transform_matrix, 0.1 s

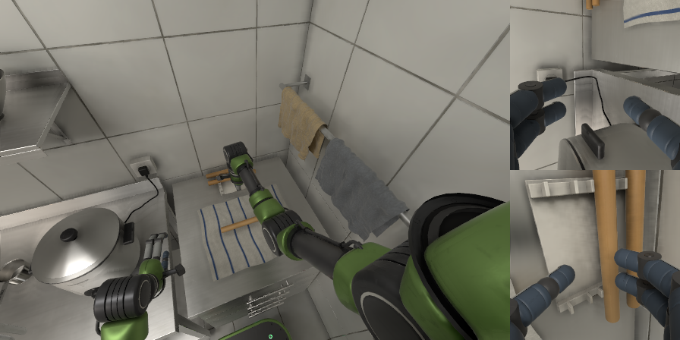R 730 -150 350, 55 0 -83, 83 0 55, 34, tips 0 -26 146, 12 25 147, -12 25 147. L 437 152 483, 88 -15 -46, -45 8 -89, 49, tips 0 34 145, 12 -33 147, -12 -33 147. Base. Head -20 48. Camera 108 -27 1111, 63 -23 -74, -34 -94 0
right matrix: 0.002 0.832 0.555 0.730 1.000 -0.002 0.000 -0.150 0.001 0.555 -0.832 0.350; gripper: 0.034; thumb: 0.000 -0.026 0.146; index: 0.012 0.025 0.147; middle: -0.012 0.025 0.147
left matrix: -0.174 -0.451 0.875 0.437 -0.985 0.080 -0.154 0.152 -0.001 -0.889 -0.458 0.483; gripper: 0.049; thumb: 0.000 0.034 0.145; index: 0.012 -0.033 0.147; middle: -0.012 -0.033 0.147
base: 0.000 0.000 0.000
head: -0.347 0.838

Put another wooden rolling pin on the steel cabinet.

right matrix: 0.002 0.848 0.531 0.763 1.000 -0.003 0.000 -0.150 0.001 0.531 -0.848 0.336; gripper: 0.035
left matrix: -0.174 -0.451 0.875 0.437 -0.985 0.080 -0.155 0.152 -0.001 -0.889 -0.458 0.483; gripper: 0.050
